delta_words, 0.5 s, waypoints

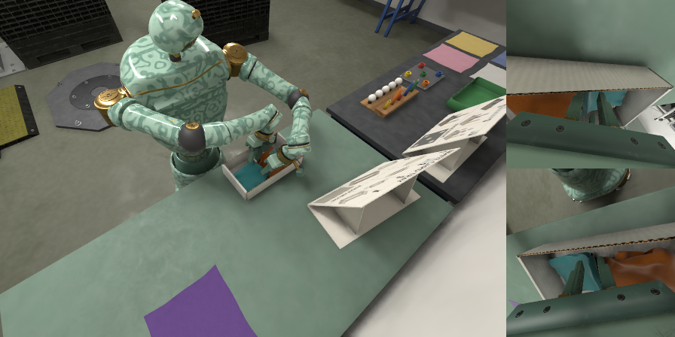R 8 774 584, -26 95 -20, 76 32 57, 25. L 60 774 522, -46 88 7, -74 -34 -58, 25. Base. Camera 818, 0 82 57, 100 0 0

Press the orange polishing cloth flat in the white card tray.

R right 3 up 4 away 2 tipnear 2 tipleft 3 L right 8 up 18 away 7 tipnear 3 tipleft 3 B500500500
